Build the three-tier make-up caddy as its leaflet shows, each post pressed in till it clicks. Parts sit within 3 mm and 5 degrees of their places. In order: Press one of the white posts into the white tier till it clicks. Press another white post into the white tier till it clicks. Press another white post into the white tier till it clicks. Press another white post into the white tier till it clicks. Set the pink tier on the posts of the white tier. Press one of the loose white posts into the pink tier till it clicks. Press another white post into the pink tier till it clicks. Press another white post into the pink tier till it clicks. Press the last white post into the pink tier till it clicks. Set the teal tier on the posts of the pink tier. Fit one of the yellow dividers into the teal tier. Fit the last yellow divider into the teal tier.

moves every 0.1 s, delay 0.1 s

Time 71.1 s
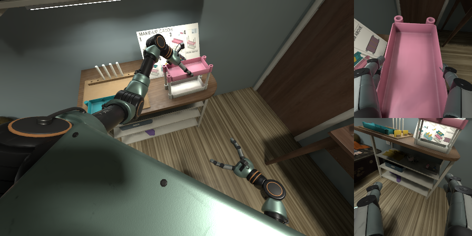C559 R560658300445535576573477564126t500425646i512574647m488574647e562621183 L515622415566571525534501406114t500566646i512435647m488435647e454598326

hold
hold
hold
L499502498
L499505498
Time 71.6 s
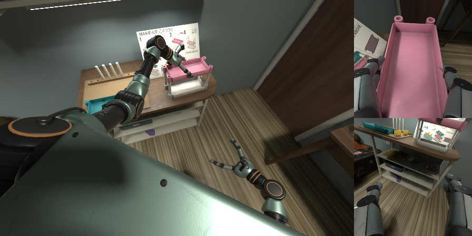C559 R560658300445535576573477564126t500425646i512574647m488574647e562621183 L515623415566571525534501406114t500566646i512435647m488435647e454598326

L500504499
L500500499
hold
hold
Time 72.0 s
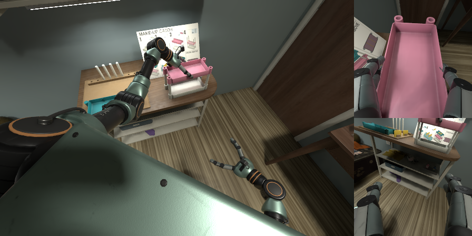C559 R560658300445535576573477564126t500425646i512574647m488574647e562621183 L515625415566571525534501406114t500566646i512435647m488435647e454598325

Lt500472503i500520503m500522503
Lt500491502i500507502m500508502
Lt500501500i500499500m500499500
Lt500502500i500498500m500498500
Lt500502500i500497500m500497500
Lt500503500i500496500m500497501
L500499499t500507500i500495500m500495500
Lt500505500i500496500
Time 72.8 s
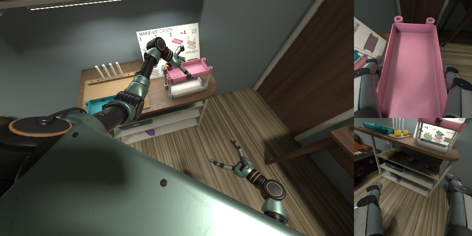C559 R560658300445535576573477564126t500425646i512574647m488574647e562621183 L515625415566571525534501406125t500571646i512430647m488429647e454598326

hold
Li500499500
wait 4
L500490499
L499481499
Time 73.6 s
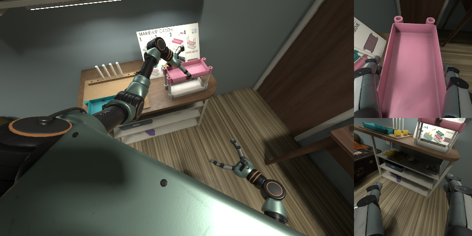C559 R560658300445535576573477564126t500425646i512574647m488574647e562621183 L515625415566571525534501406126t500575646i512426647m488426647e454598326

L497471500500498500500
L494468502500496499500t500496500i500504500m500504500
L484474507501490499500t500488500i500512500m500512500
L473485512501485498500i500511500m500511500
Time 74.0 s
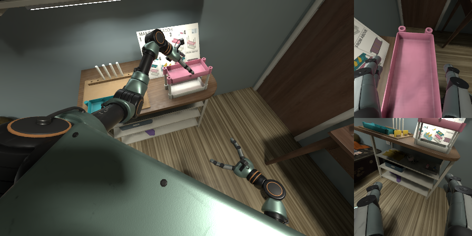C559 R560658300445535576573477564126t500425646i512574647m488574647e562621183 L514615416566570527537501407126t500574646i512427647m488427647e454596327

L467495514501482497500t500490499i500510499m500511499
L465499514502480497500t500493500i500511500m500511500
L465503513502480498500t500494500i500511500m500511500
L466504512502481498500t500494500i500512500m500512500
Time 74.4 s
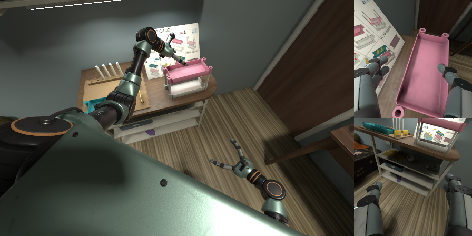C559 R560658300445535576573477564126t500425646i512574647m488574647e563621183 L501612422559568544559501419101t500561646i512442647m488443647e445599325

L466505512503481498500t500494500i500511500m500511500
L465506511503480498500t500493500i500511500m500512500
L464507509503480498500t500492500i500512500m500512500
L464507509503481498500t500491500i500512500m500512500
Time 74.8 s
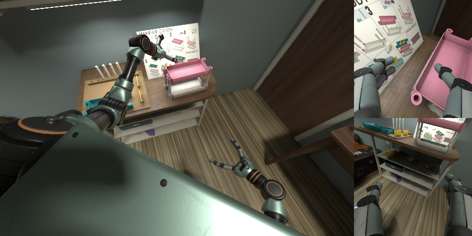C559 R560658300445535576573477564126t500425646i512574647m488574647e563621183 L487614428546565561579501439080t500553646i512456647m488456647e437602321

L464509508503481499500t500491500i500512500m500512500
L464509508503481499500t500491500i500512500m500512500
L464510507503480499500t500491500i500512500m500511500
L463511506503480499500t500488500i500506500m500506500
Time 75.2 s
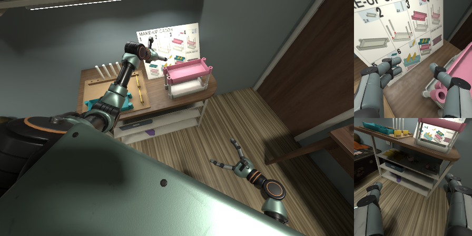C559 R560658300445535576573477564126t500425646i512574647m488574647e563621183 L471618432529561574593501463055t500542646i512470647m488471647e430605316

L463512505503481500500t500488500i500505500m500504500
L462512505503480500500t500488500
L462513504503480500500t500497499i500505499m500504499
L462513503504481500500t500489496i500510497m500510497
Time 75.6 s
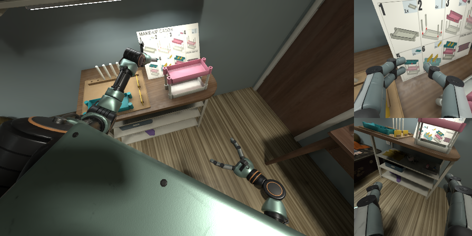C559 R560658300445535576573477564126t500425646i512574647m488574647e563621183 L454623435507558581600501491034t500529646i512477647m488477647e427606313

L462514501504481501500t500497499i500501499m500502499
L461515501503480501500t500491498i500504499m500504499
L461515500503480501500t500501502i500495502m500495502
L462515499503481501500
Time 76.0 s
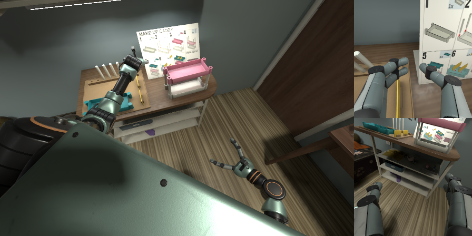C559 R560658300445535576573477564126t500425646i512574647m488574647e563621183 L437630436484554583598501519022t500522644i512483645m488483645e426607312

L461515497503480501500
L461514496503480501500m500498500
L461515493503481501500i500499500
L465514492503483501500
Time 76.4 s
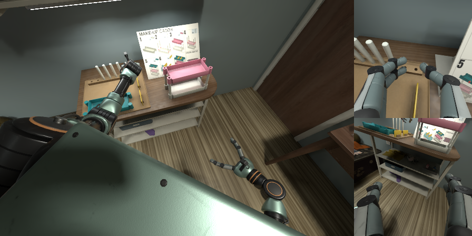C559 R560658300445535576573477564126t500425646i512574647m488574647e563621183 L420636436460550577589501546027t500523646i512479647m488479647e428607313

L472510493503486501500
L483505495502491501500
L492502496501495501500
hold
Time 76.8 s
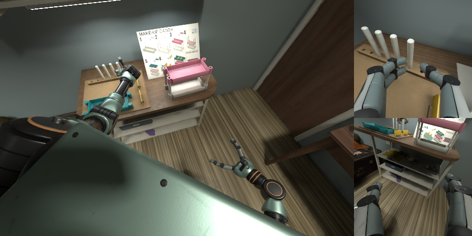C559 R560658300445535576573477564126t500425646i512574647m488574647e563621183 L408641433445547569578499562027t500523646i512478647m488478647e429606314

hold
L500498499
L499499500
L495502504499500500500
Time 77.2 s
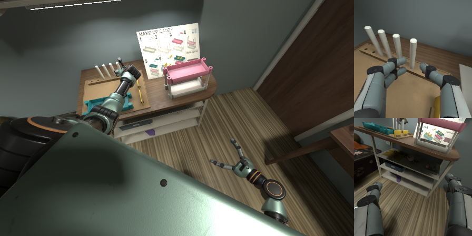C559 R560658300445535576573477564126t500425646i512574647m488574647e563621183 L407642433444546569577500563027t500523646i512478647m488478647e429606314

L492505508
L489507513500499500500
L487509515t500496500i500505500m500504500
L489508513t500495500i500506500m500505500
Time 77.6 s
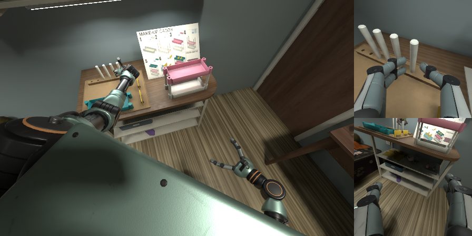C559 R560658300445535576573477564126t500425646i512574647m488574647e563621183 L403645437443547568577500564027t500523646i512479647m488478647e431603318

L491506510t500495500i500506500m500505500
L495502504t500495500i500506500m500505500
Lt500495500i500506500m500505500
L500499498t500495500i500506500m500505500
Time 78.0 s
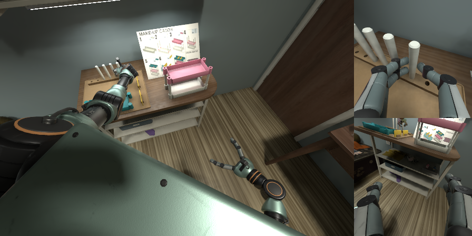C559 R560658300445535576573477564126t500425646i512574647m488574647e563621183 L400647441443547568577500564014t500516646i512486647m488484647e435597325

Lt500499500i500501500m500505500
Lt500496498i500503498m500502499
Lt500492497i500507497m500505498
Lt500487495i500510496m500508497
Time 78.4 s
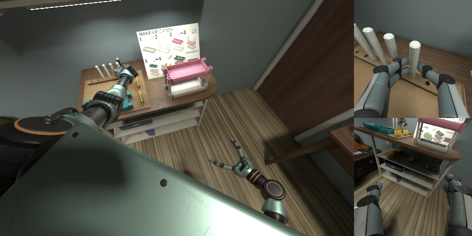C559 R560658300445535576573477564126t500425646i512574647m488574647e563621183 L400647441443547568577500564012t500515646i512487647m488486647e435597325

L500498499m500508496
L500497499t500488495i500510496m500509496
L500491499t500488495
L501484499
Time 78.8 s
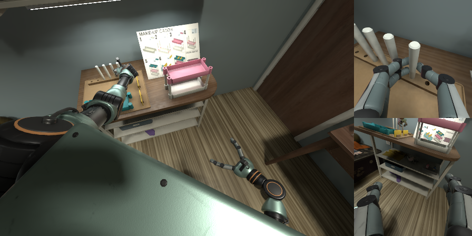C559 R560658300445535576573477564126t500425646i512574647m488574647e563621183 L400647441443547568577500564010t500514645i512488647m488487646e435597325

L504477498500501500500
L511475498500502500500
L527476497500505500500
L543479496500508500500
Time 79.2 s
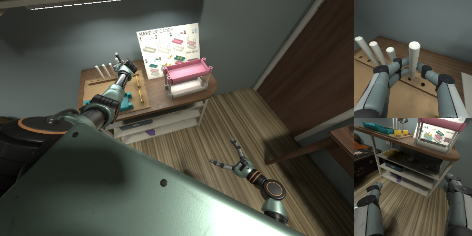C559 R560658300445535576573477564126t500425646i512574647m488574647e563621183 L404638441445547569578500562010t500514645i512488647m488487646e432599322

L551482495500510500500
L553483495500510500500
L553484495499511500500
L553484496500512500500
